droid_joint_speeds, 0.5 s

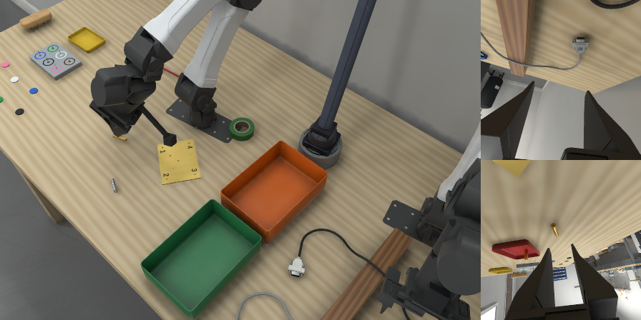R joints -16 -34 149 41 123 52, 226 -416 50, 17 -63 -76, 97 25 2, 31. L joints -3 -26 128 42 88 0, 324 305 126, 58 -2 -81, -2 100 -3, 75. Camera 660 209 856, -50 -33 -80, -54 84 -1

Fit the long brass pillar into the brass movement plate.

[0.08, 0.01, 0.09, -0.09, 0.09, 0.11, 0.67, 0.00, 0.00, 0.00, 0.00, 0.00, 0.00, 0.00]
